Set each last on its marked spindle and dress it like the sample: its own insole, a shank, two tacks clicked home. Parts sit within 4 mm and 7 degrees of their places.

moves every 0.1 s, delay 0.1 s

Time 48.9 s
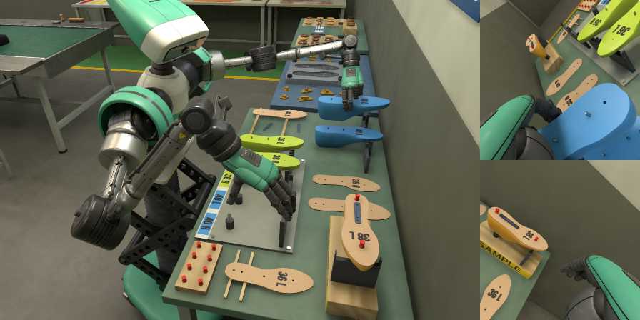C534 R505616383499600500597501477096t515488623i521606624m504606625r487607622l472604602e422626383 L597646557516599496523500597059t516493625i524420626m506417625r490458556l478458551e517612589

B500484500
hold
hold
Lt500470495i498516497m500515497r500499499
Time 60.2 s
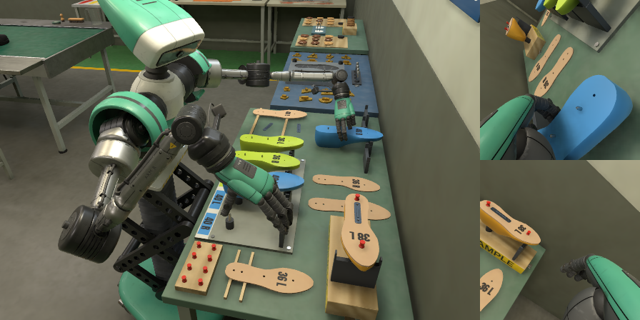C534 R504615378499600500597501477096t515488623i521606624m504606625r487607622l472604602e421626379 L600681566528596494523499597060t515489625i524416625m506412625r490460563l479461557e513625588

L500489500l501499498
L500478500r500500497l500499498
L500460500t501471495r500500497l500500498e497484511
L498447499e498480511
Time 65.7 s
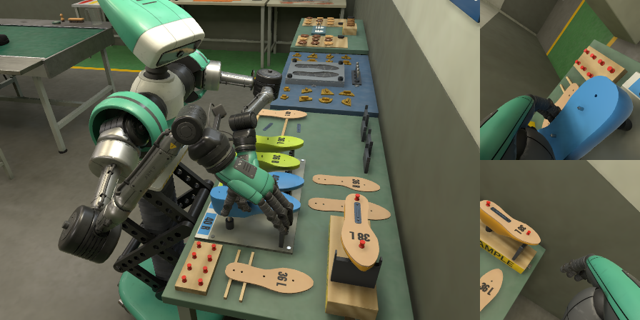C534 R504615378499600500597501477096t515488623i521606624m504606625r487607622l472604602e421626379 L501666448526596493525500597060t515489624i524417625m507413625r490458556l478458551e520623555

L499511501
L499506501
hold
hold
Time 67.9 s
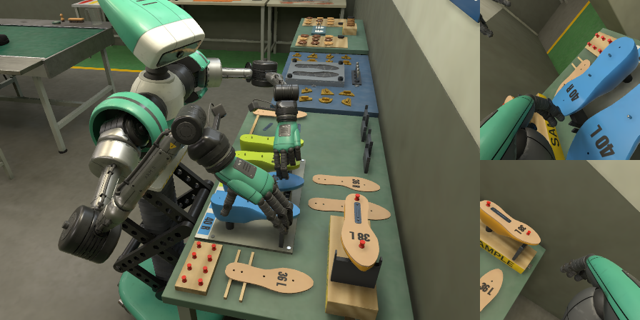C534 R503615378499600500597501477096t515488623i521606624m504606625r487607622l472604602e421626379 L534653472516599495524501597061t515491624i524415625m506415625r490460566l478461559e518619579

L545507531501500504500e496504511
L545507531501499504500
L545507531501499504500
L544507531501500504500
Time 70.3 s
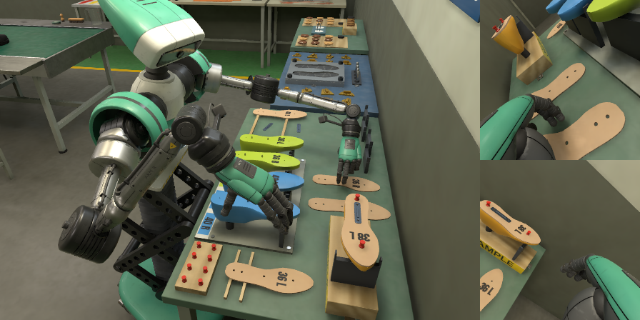C534 R504615378499600500597501477096t515488623i521606624m504606625r487607622l472604602e421626379 L585692509499600499522501598061t515491624i524415625m506415625r490460566l478461559e518631562

L500507500
hold
hold
Lt500497500i500503500m500503500
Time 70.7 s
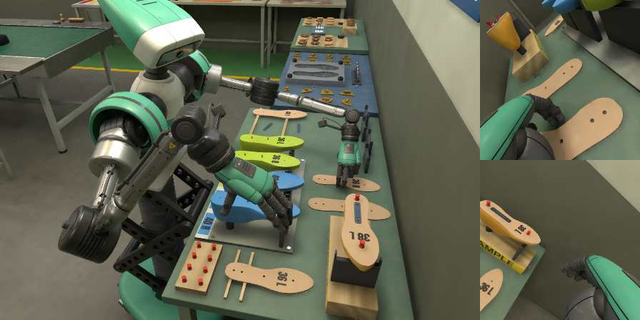C534 R503615378499600500597501477096t515488623i521606624m504606625r487607622l472604602e421626379 L585694508500600499522502597061t515491624i524415625m506415625r490460566l478461559e518631561

Lt500494500i500505500m500505500
Li500505500m500505500
Li500505500m500505500
Lt500495500i500505500m500505500
Lt500495500i500505500m500505500
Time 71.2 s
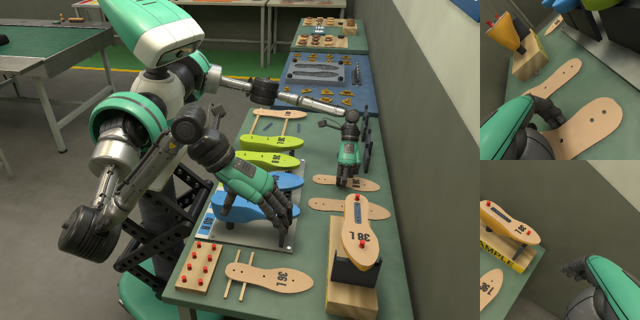C534 R503615378499600500597501477096t515488623i521606624m504606625r487607622l472604602e421626379 L585694509500600499522501597052t515488624i524422625m506421625r490460566l478461559e518631561

Li500505500m500505500
Lt500495500i500505500m500505500
Lt500493500i500503500m500503499
Lt501491499r500500498l501500499
Lt501490499i500503499m500503499
Li500504499r500499498l500500498
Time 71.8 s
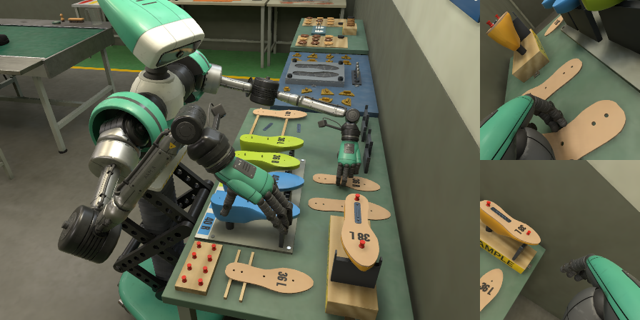C534 R503615378499600500597501477096t515488623i521606624m504606625r487607622l472604602e421626379 L585694508500600499522502597045t515486624i524426625m506426625r490460565l479461558e518631561

Lm500504499r500499498
L499501500
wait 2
L500500500t500491499i499503499m500504499
Lt501490499i499504499m500505499r500500499l501499499
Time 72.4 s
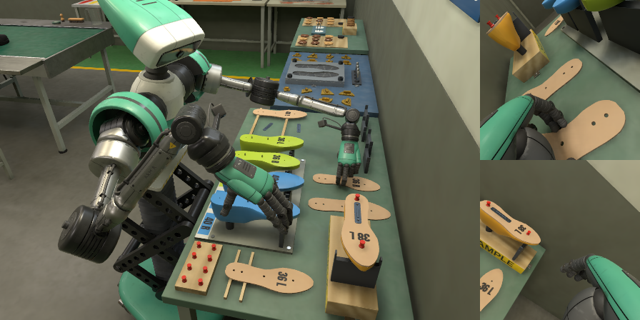C534 R503615378499600500597501477096t515488623i521606624m504606625r487607622l472604602e421626379 L585694508500600498522502597043t515485624i524428625m506426625r490459563l478461557e518631562

Lt501489499
Lt501491499i500503500m500505499
Lt501489499m500506499r500500499
Lt501488498i500504499l500500499
L499501501t501487498m499507498
Lt501486498i499505499m499508498r500500499
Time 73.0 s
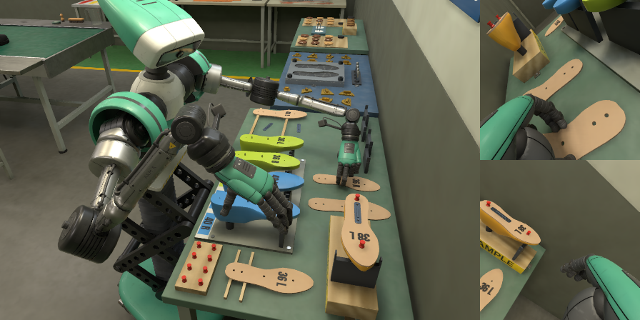C534 R503615378499600500597501477096t515488623i521606624m504606625r487607622l472604602e421626379 L585693508500600498522502597038t515481624i523430625m507426625r490459562l479460556e518631562

L500501501t501485497i499506499m499509497
Lt501484497
hold
Lt501482496i500508498m500510497r500499499l500500499
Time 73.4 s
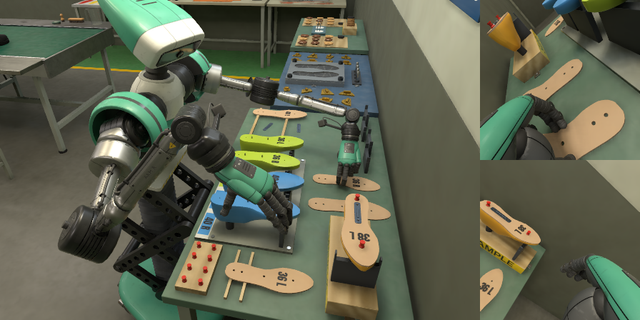C534 R503615378499600500597501477096t515488623i521606624m504606625r487607622l472604602e421626379 L585693508500600498522502597038t515481624i523430625m506426625r490459561l479460555e518631562

L500503501t501481495m500511496
L500505501t502480495i499509498r500499499
L499506501t502478495m499512496r500500499
L499507501
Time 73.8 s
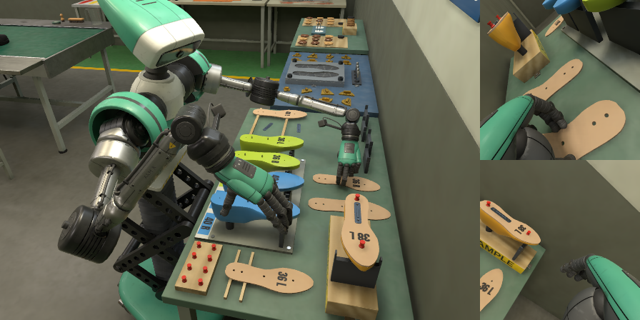C534 R503615378499600500597501477096t515488623i521606624m504606625r487607622l472604602e421626379 L585693508500600498522502597038t515481624i523430625m507427625r490458560l478460554e518631561

L500505501t502476494i499510498m499513496r500500499l501499499
L500502501t502475494i499511498
L500500501t503474493i499511497m499514495
L500497501t503472493i499512497r500500499
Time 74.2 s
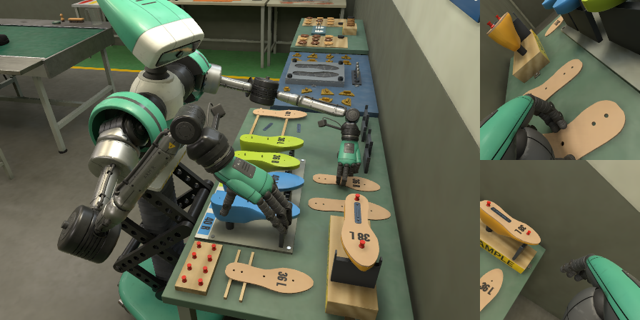C534 R503615378499600500597501477096t515488623i521606624m504606625r487607622l472604602e421626379 L585693508500600498522502597038t515481624i523430625m506427625r490458559l479459553e518631562

L500489501
L500478500t503473493r500499498l500500499
L499465500l500499498e503485514
L499455500r499499498
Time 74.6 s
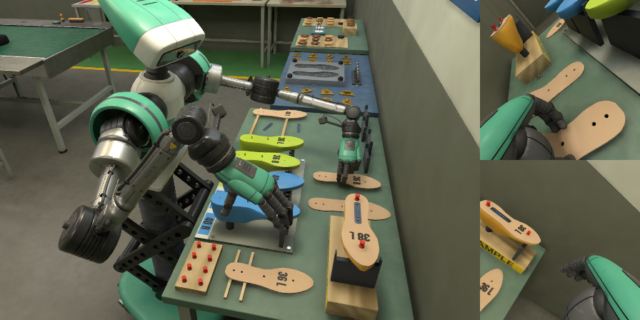C534 R504615378499600500597501477096t515488623i521606624m504606625r487607622l472604602e421626379 L585688508500600498522502597037t515481624i523430625m506427625r490458558l479459553e519628565

L495450500
L490451499
L482456499
L475463498t503469490i499514496m500516494r500500499
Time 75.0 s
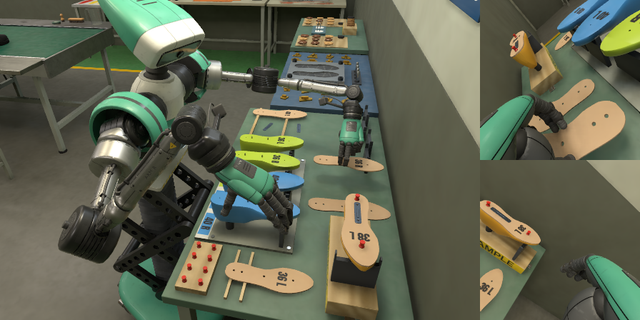C534 R504615378499600500597501477096t515488623i521606624m504606625r487607622l472604602e421626379 L583670508500600498522502597037t515481624i523430625m506427625r490457557l478458551e519623571

L466472498t504465488i499516495m499518493e493493531
L459478497t504462486i499517494m499520492e490495533
L452484496i498518494e488498533
L448488496e486499531
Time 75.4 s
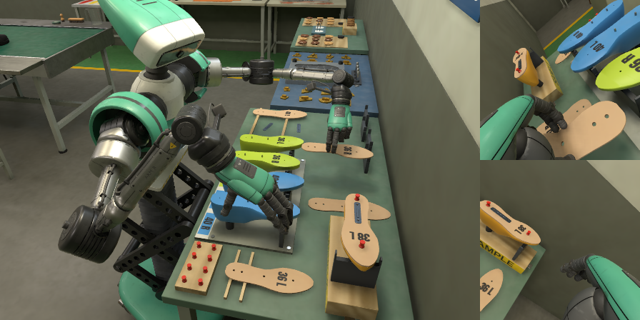C534 R504615378499600500597501477096t515488623i521606624m504606625r487607622l472604602e421626379 L570657507500600499522501597037t514481624i523430625m507427625r490457556l478458551e516620584

L446491496t505461486
L446490496
L446491495
L447490495
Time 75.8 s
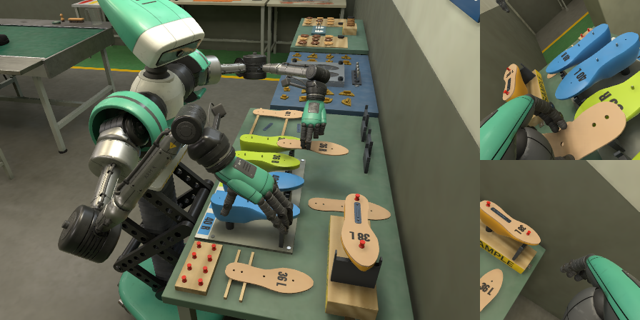C534 R503615378499600500597501477096t515488623i521606624m504606625r487607622l472604602e421626379 L548652505500600498522501597037t514481624i523431625m506427625r490457556l478458551e510620596

L447491495e490494516
L448491496
L454494496
L463498497
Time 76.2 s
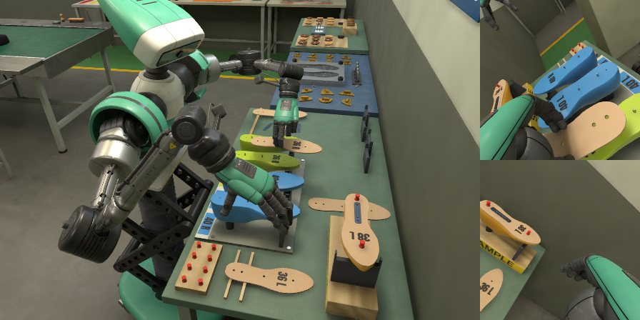C534 R503615378499600500597501477096t515488623i521606624m504606625r487607622l472604602e421626379 L523648503500600498522502597037t514481624i523431625m506427625r490457556l478458551e504617604

L476506498
L488511499500501500500t504468490i499514496m499517494r500499499l500500499
L496510500t504473492i499511497m499514495
L499504500
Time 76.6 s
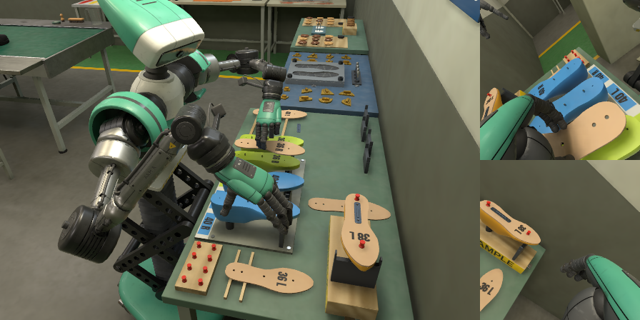C534 R503615378499600500597501477096t515488623i521606624m504606625r487607622l472604602e421626379 L514650502500600498523502597037t514481624i523431625m506427625r490457556l478458551e503618606

hold
hold
L498505504500499501500
L496511507500498501500
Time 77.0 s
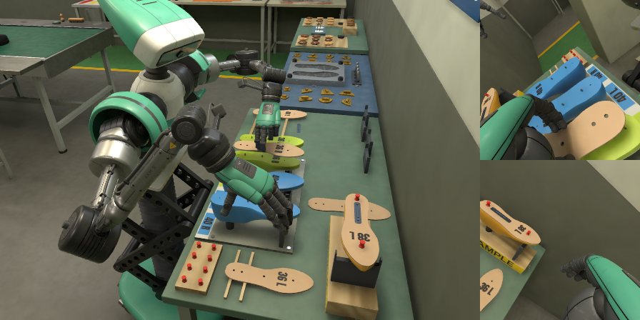C534 R503615378499600500597501477096t515488623i521606624m504606625r487607622l472604602e421626379 L514651502500600498523502597037t515481624i523430625m506427625r490457555l478458550e503619606

L495514509500498500500
L496513509500498500500
L497512505
L499511502
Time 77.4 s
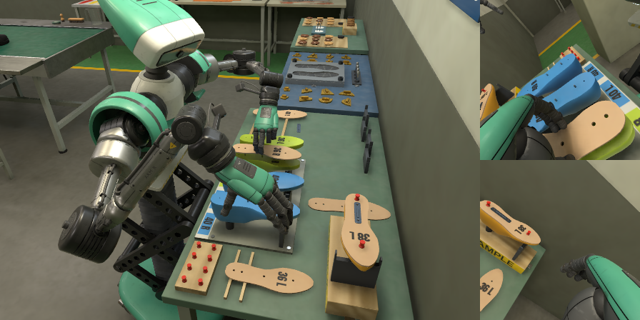C534 R503615378499600500597501477096t515488623i521606624m504606625r487607622l472604602e421626379 L512657506499600498520502598037t515481624i523430625m506427625r490457555l478458550e499620610

L500510500
L500509500
L500509500
L500509500
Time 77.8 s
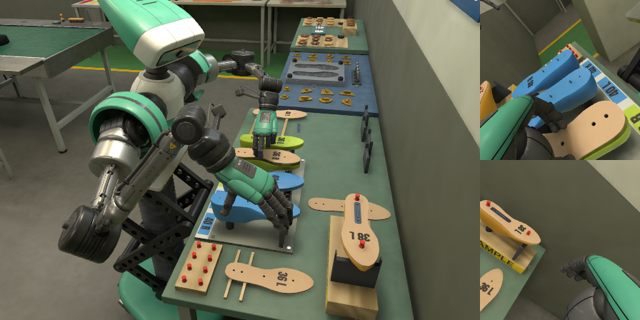C534 R504615378499600500597501477096t515488623i521606624m504606625r487607622l472604602e421626379 L512661506499600498520502598037t514481624i523430625m506427625r490457555l478458550e498621610

Lt503469490i499514496m500516494
L500502500t503470491i499513497
Lt503469490i499514496
Lt504465488i499516495m499518493
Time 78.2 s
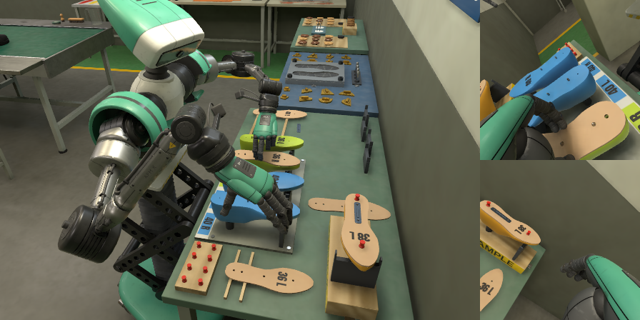C534 R503615378499600500597501477096t515488623i521606624m504606625r487607622l472604602e421626379 L512663506499600498520502598037t514481624i523430625m507427625r490457555l478458550e498622610

Lt504464488l500500501
L500500500t503473492i499510497m499513495r500501502
L500498500t502491499i500498500m499502499r500502506l501502505
Lt501505500i500490500m499494500r500501506l501502507
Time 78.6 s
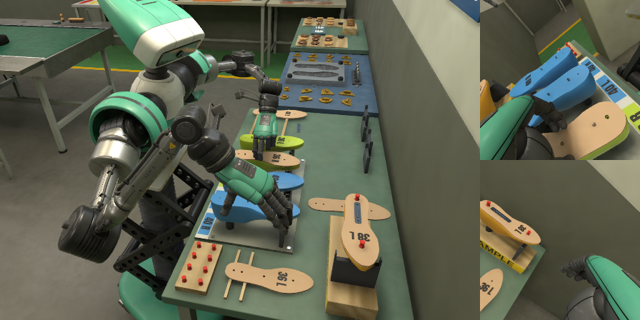C534 R503615378499600500597501477096t515488623i521606624m504606625r487607622l472604602e421626379 L512663506499600499520502598037t514480624i523430625m507426625r490458558l478459552e498622610

L500496500t501500500i501496500m499500500r500502508l501502506
L500488500t500507500i501493500m499495500l500501504
L501480499t500510500i500491500m500491500e503491499
L507478497t500512500i500488500m500488500l500500502
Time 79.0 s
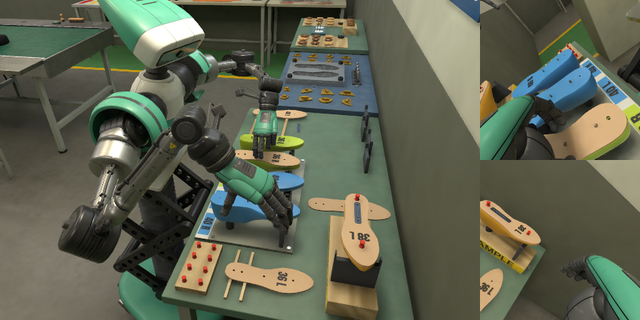C534 R503615378499600500597501477096t515488623i521606624m504606625r487607622l472604602e421626379 L512659506499600498520502598046t515484624i524423625m506423625r490460565l478461558e499621610

L515483493
L528493486
L540502480
L548507477
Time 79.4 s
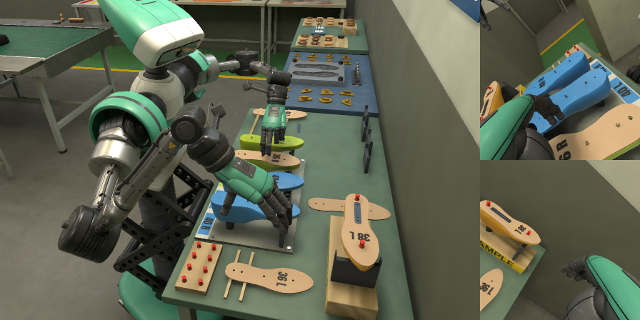C534 R503615378499600500597501477096t515488623i521606624m504606625r487607622l472604602e421626379 L523654500499600498520502598067t515494624i524412625m506412625r490460566l478461560e505620602

L551508476e522504465
L552508475500500499500e521502463
L552507475e519501461
L552507475
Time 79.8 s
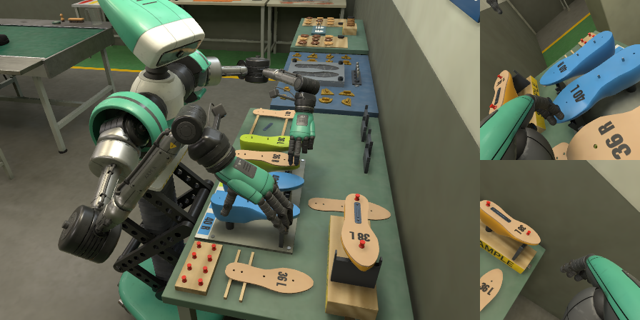C534 R503615378499600499597501477096t515488623i521606624m504606625r487607622l472604602e421626379 L545658490498600499520502598067t515494624i524412625m506412625r490460566l478461560e515622587

L552507475
L551510475
L548513477
L541520481
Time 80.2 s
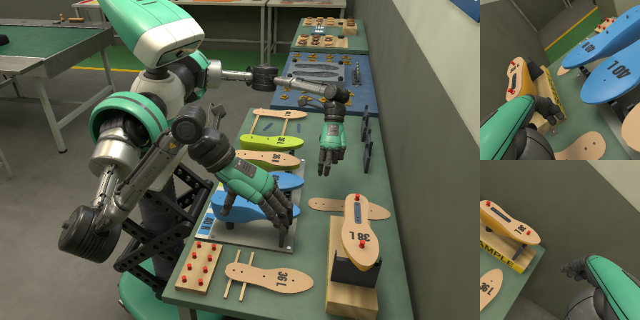C534 R504615378499600499597501477096t515488623i521606624m504606625r487607622l472604602e421626379 L564661481498600499520502598067t515494624i524412625m506412625r490460566l478461560e519622572

L533528485
L522537490
L514541494
L507537498500500498500
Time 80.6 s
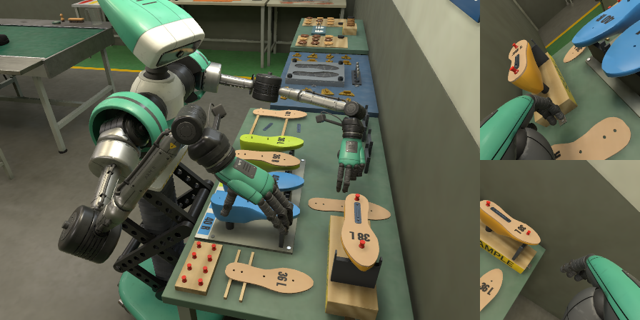C534 R504615378499600500597501477096t515488623i521606624m504606625r487607622l472604602e421626379 L576674476498600499520502598067t515494624i524412625m506412625r490460566l478461560e520624553

L503527499
L500514500
L500504500
hold
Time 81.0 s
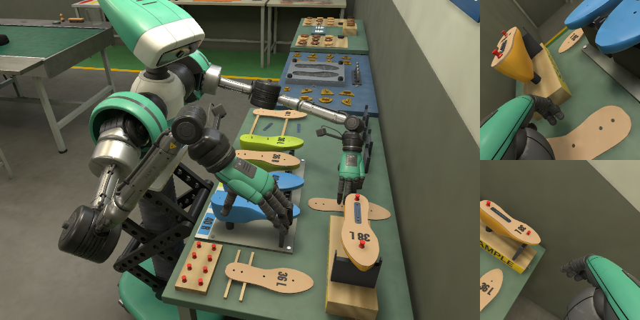C534 R503615378499600500597501477096t515488623i521606624m504606625r487607622l472604602e421626379 L577683475500600499520501598067t515494624i524412625m506412625r490460566l478461560e519628548

hold
L500508500
L500516500
L499520500
L500518500
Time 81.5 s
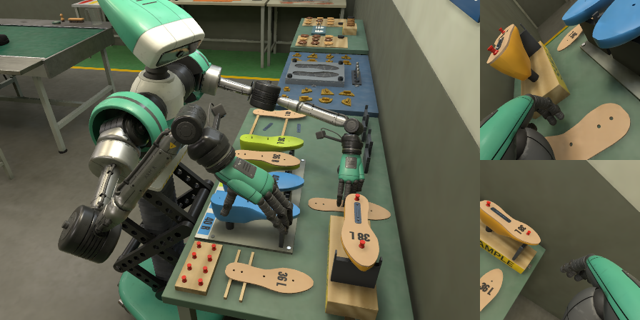C534 R503615378499600500597501477096t515488623i521606624m504606625r487607622l472604602e421626379 L577687475500600499520501598067t515494624i524412625m506412625r490460566l478461560e518630546

L500516500
L500513500
hold
L500502500
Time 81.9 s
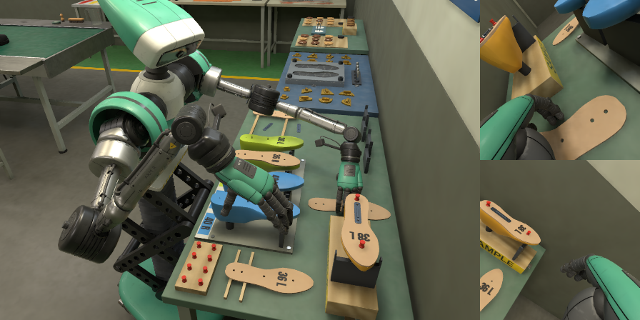C534 R503615378499600500597501477096t515488623i521606624m504606625r487607622l472604602e421626379 L577694475500600499520501598067t515495624i524412625m506412625r490460566l478461560e517632543

hold
Lt500493500i500507500m500505500
hold
hold
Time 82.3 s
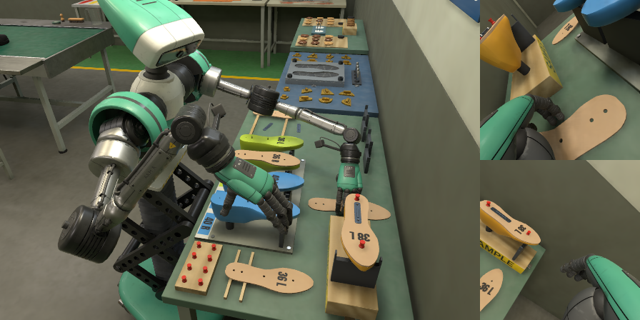C534 R503615378499600500597501477096t515488623i521606624m504606625r487607622l472604602e421626379 L577694475500600499520501598061t515492624i524417625m506416625r490460566l478461560e517632543

Lt500494500i500505500m500505500
Li500505500m500505500
Lt500495500i500505500m500505500
Lt500495500i500499500m500505500
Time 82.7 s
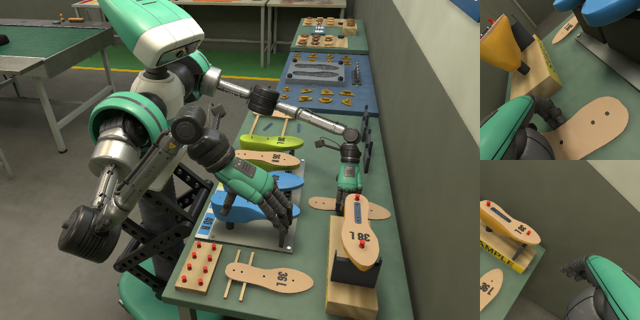C534 R503615378499600500597501477096t515488623i521606624m504606625r487607622l472604602e421626379 L577694475500600499520501598053t515490624i524422625m506421625r490460566l478461560e517632543

Lt500499500i500499500m500505500
Lt500492500i499504500m500502500l501500499
Lt500491500r500500499
Lm500502500r500500498l501500498
L500501500t501491500m500503500
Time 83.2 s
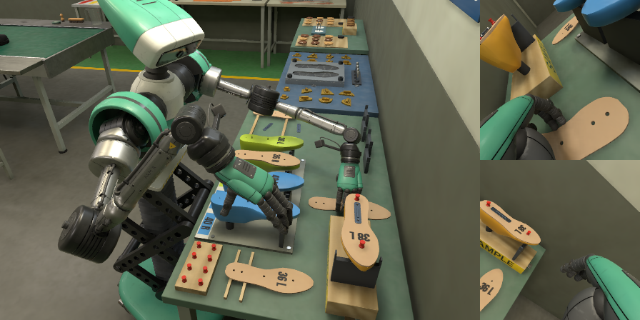C534 R503615378499600500597501477096t515488623i521606624m504606625r487607622l472604602e421626379 L577694475500600499520501598051t515489624i523423625m506422625r490460565l479461559e517632543

L500500500m500504499
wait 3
Lt500491499i500505500m500504500r500499499l500500499
L499500500t500490499
Lt501489498i500506499m500505499r500499499
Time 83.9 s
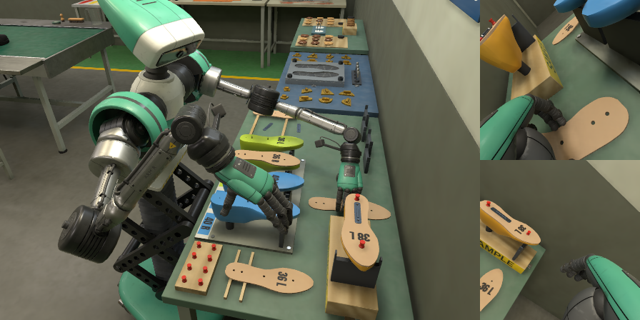C534 R503615378499600500597501477096t515488623i521606624m504606625r487607622l472604602e421626379 L577693475500600499520501598043t515483624i523426625m506424625r490459563l479461557e517632543

L500501501t501491499r500500499l500499499
Lt501490498i500504499m500505498
Lt501489498m500506498r500500499
Lt501488498i499505499r500500499l500500499
Lt501487498m500507498
Lt501485498i499506499m500508498r500500499
L500503500
L500505500t502483497i499507499m499509498r500499499l501500499
